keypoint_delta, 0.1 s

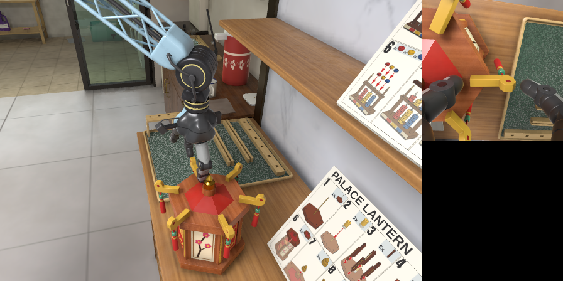R -26 531 666, -1 100 5, -35 -6 93, 78, tips 0 -52 176, 30 114 165, 0 49 178, -30 113 166. Base. Camera 1533, 2 57 82, 100 -3 0

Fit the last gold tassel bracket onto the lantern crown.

R498478500501499496497499504t500497500i500509492m500500500r500511491 B500500500
